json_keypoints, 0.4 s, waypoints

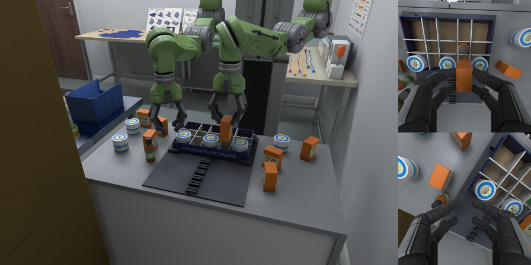R 541 -208 115, 0 1 -100, -56 83 1, 27, tips 18 -21 146, 18 21 146, -18 22 146, -18 -22 146. L 487 -30 144, 1 0 -100, -1 100 0, 26, tips 18 20 146, 18 -22 146, -18 -22 146, -18 20 146. Base. Camera 1230 110 522, -83 -26 -50, -30 96 -1
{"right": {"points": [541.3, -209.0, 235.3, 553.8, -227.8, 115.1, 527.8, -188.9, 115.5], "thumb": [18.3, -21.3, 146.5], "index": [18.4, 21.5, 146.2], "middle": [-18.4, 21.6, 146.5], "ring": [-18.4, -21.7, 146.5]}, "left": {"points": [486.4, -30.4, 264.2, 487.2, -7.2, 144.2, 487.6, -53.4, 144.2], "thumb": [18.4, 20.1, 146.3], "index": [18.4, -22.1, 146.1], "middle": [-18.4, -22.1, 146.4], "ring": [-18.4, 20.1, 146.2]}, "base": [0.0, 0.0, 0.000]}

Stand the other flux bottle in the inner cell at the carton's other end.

{"right": {"points": [575.5, -264.1, 228.6, 587.4, -284.2, 108.6, 563.8, -243.8, 108.6], "thumb": [18.3, -21.6, 146.5], "index": [18.4, 20.8, 146.4], "middle": [-18.4, 21.2, 146.4], "ring": [-18.4, -21.7, 146.6]}, "left": {"points": [482.5, -33.8, 247.2, 482.1, -18.2, 127.2, 482.6, -49.7, 127.2], "thumb": [18.4, 7.5, 141.9], "index": [18.4, -4.1, 139.7], "middle": [-18.4, -4.1, 140.1], "ring": [-18.4, 1.5, 139.0]}, "base": [-0.1, -0.4, 0.000]}
